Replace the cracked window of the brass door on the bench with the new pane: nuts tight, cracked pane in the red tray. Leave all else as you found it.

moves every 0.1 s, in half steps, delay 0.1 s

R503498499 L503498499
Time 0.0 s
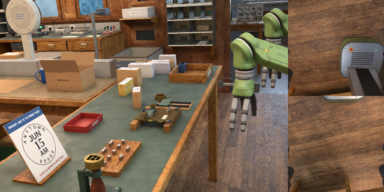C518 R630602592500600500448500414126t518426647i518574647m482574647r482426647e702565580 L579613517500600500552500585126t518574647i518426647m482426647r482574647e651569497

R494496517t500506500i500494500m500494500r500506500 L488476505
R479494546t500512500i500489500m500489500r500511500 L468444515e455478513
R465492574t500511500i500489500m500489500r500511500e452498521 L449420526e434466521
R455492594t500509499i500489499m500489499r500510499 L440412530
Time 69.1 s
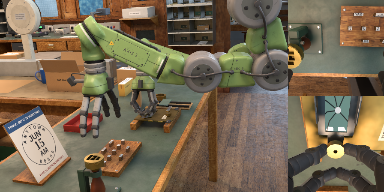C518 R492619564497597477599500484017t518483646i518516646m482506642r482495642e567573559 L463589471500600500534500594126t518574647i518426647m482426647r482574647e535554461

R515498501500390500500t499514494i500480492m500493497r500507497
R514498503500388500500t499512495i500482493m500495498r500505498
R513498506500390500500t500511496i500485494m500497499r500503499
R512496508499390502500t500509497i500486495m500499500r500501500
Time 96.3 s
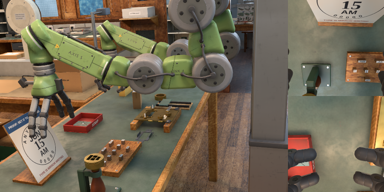C518 R461601587500600500594500467046t518469630i518531630m482531630r482469630e532560565 L427589476500600500533500594126t518574647i518426647m482426647r482574647e498554467

R502500501
B496499500
B485498500
B469495500
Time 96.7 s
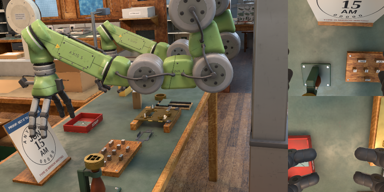C518 R462602587501600500594499467046t518469630i518531630m482531630r482469630e534560565 L428589476501600500533500594126t518574647i518426647m482426647r482574647e501554467

B455493500
B447492499
B444492499
B448492499
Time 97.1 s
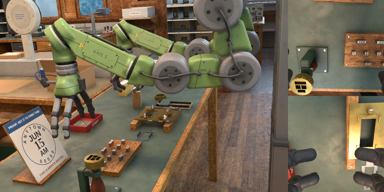C518 R482601583500600501594500467046t518469630i518531630m482531630r482469630e550560562 L447588472500600500534500594126t518574647i518426647m482426647r482574647e516554464

B458493500
B473495500
B489498500
hold
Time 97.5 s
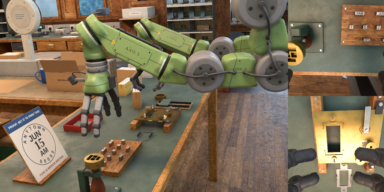C518 R499600580500600500594501467046t518469630i518531630m482531630r482469630e568560559 L464588470499600500534500594126t518574647i518426647m482426647r482574647e534554461

hold
hold
hold
hold
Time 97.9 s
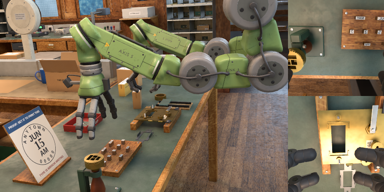C518 R495601581501600500594500467046t518469630i518531630m482531630r482469630e567560559 L461589470500600500534500594126t518574647i518426647m482426647r482574647e533554461

hold
hold
hold
hold
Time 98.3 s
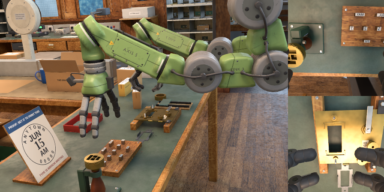C518 R497601581500600500594500467046t518469630i518531630m482531630r482469630e568560559 L463589470500600500534500594126t518574647i518426647m482426647r482574647e534554461

hold
R513502520t500498502i500502502m500502502r500498502
R527506545
R539512578t500499501
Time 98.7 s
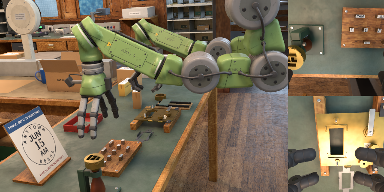C518 R499602585500600500594500467049t518467632i518533631m482533632r482467632e569561560 L462589470500600500534500594126t518574647i518426647m482426647r482574647e534554461

R546518601
R548522614
R548526615
R548532614
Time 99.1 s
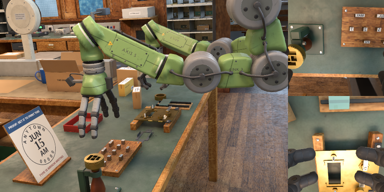C518 R507606605500600500594500467050t518467632i518533632m482533632r482467632e571562565 L462589470500600500534500594126t518574647i518426647m482426647r482574647e534554461

R548538605
R540546585
R529550559
R514544529
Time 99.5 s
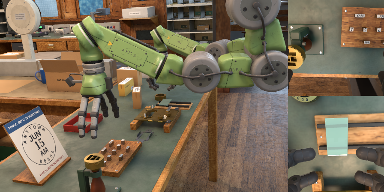C518 R516616626500600500594500467050t518467632i518533632m482533632r482467632e572566574 L462589470500600500534500594126t518574647i518426647m482426647r482574647e534554461

R505534507
R501524498
R500516496
R501506498
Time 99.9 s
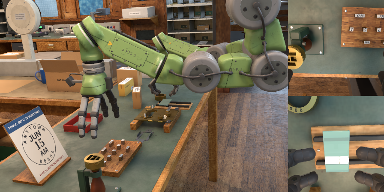C518 R517622627500600500594500467050t518467632i518533632m482533632r482467632e572568574 L462589470500600500534500594126t518574647i518426647m482426647r482574647e534554461

hold
L503498499
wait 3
R502498496
R503498495
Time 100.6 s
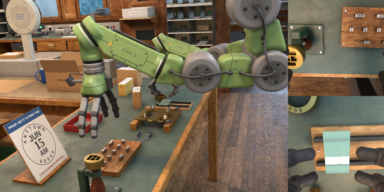C518 R517622627500600500594500467050t518467632i518533632m482533632r482467632e572569574 L462589470500600500534500594126t518574647i518426647m482426647r482574647e534554461

R502498496
hold
hold
hold
R503516499
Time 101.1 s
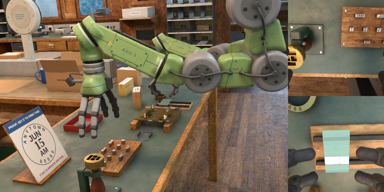C518 R517622627500600500594500467050t518467632i518533632m482533632r482467632e573569574 L462589470500600500534500594126t518574647i518426647m482426647r482574647e534554461

R504534497497498501500
R502538496
R501532498
R503522499
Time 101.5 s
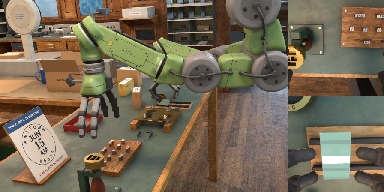C518 R517628627500600499595500467050t518467632i518533632m482533632r482467632e573571574 L462589470500600500534500594126t518574647i518426647m482426647r482574647e534554461

R503514499
hold
hold
hold
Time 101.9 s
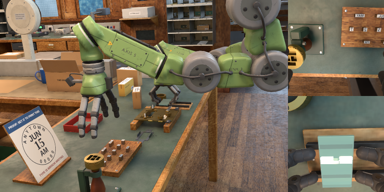C518 R517631627500600499595500467050t518467632i518533632m482533632r482467632e573572574 L462589470500600500534500594126t518574647i518426647m482426647r482574647e534554461

R501504498
hold
Rt500503499i500497499m500497499r500503499
Rt500505499i500494499m500495499r500505499
R503506499m500495499
Ri500495500m500496500r500505500
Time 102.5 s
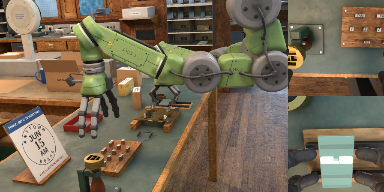C518 R517631627500600499595500467045t518470631i518531631m482531631r482469631e573572574 L462589470500600500534500594126t518574647i518426647m482426647r482574647e534554461

R504504497t500503499i500499499m500498499r500502499
Rt500506498i500495498m500495498r500505498
Rt500508498i500491497m500491497r500509497
Rt500508498i500489497m500489497r500510497
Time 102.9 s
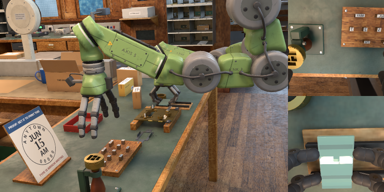C518 R517632627500600499595500467039t518474630i518528630m482528630r482473630e573572574 L462589470500600500534500594126t518574647i518426647m482426647r482574647e534554461

R503500499m500490497
R503492499i500490497r500508497
R503482499t500506498i500491498m500492498r500507498
R503468499i500494498m500494498r500505498
R500456496t500506497i500493498m500493498r500506498
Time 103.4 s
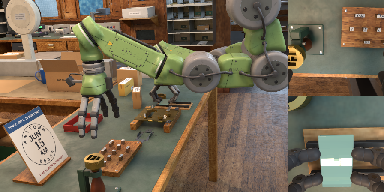C518 R517629627500600499595500468037t518474631i518527630m482527630r482474630e573571574 L462589470500600500534500594126t518574647i518426647m482426647r482574647e534554461

R492450476i500492497m500492497
R481452453t500507497i500491497r500507498
R470458425
R461466404
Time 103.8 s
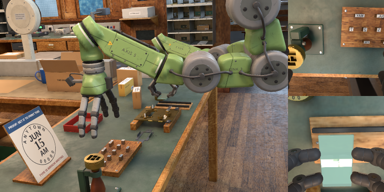C518 R515621622500600499595500467037t518474631i518527630m482527630r482474630e573569572 L462589470500600500534500594126t518574647i518426647m482426647r482574647e534554461

R455476393
R453482392500500500500
R453492392
R456500395
